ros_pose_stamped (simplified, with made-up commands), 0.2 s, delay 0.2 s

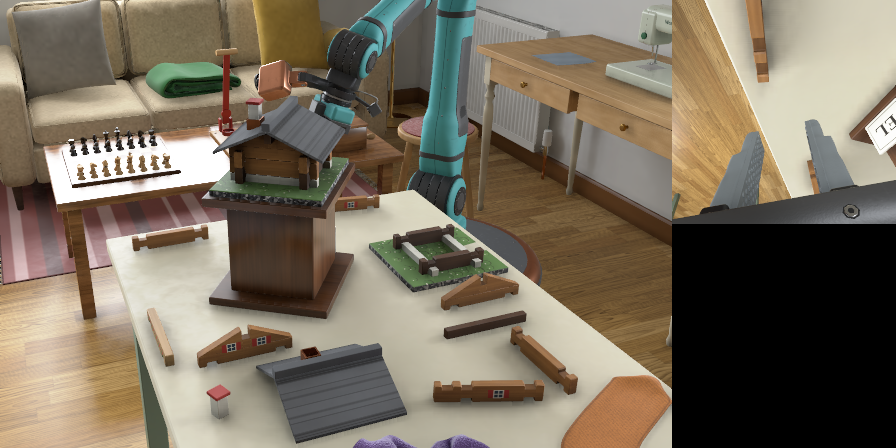R 582 -144 133, 26 -26 -93, 73 68 1, 36. Base. Camera 2043 437 713, -85 -31 -42, -35 94 0
pose: {position: {x: 0.5821, y: -0.1438, z: 0.1331}, orientation: {x: 0.391, y: 0.901, z: -0.070, w: 0.172}}
gripper: {position: 0.0362}
base: {forward: 0.0000, left: 0.0000, turn_left: 0.000}

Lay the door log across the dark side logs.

pose: {position: {x: 0.6515, y: -0.2556, z: 0.1317}, orientation: {x: 0.398, y: 0.909, z: -0.048, w: 0.112}}
